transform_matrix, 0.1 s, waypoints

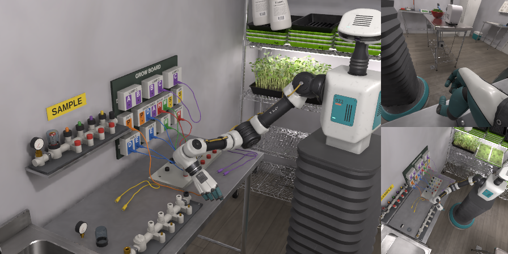R 377 -338 52, -44 21 -87, 42 91 0, 14, tips 17 26 106, 18 67 108, 7 43 74, -10 40 66, -21 39 60. Base. Camera 1492 509 975, -68 -61 -40, -67 74 0
matrix: -0.791 0.420 -0.445 0.377 0.364 0.908 0.209 -0.338 0.492 0.004 -0.871 0.052; gripper: 0.014; thumb: 0.017 0.026 0.106; index: 0.018 0.067 0.108; middle: 0.007 0.043 0.074; ring: -0.010 0.040 0.066; little: -0.021 0.039 0.060
base: 0.000 0.000 0.000

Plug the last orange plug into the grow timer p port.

matrix: -0.851 0.351 -0.391 0.379 0.316 0.936 0.152 -0.356 0.419 0.006 -0.908 0.052; thumb: 0.017 0.027 0.106; middle: 0.007 0.043 0.073; ring: -0.010 0.040 0.065
base: 0.000 0.000 0.001
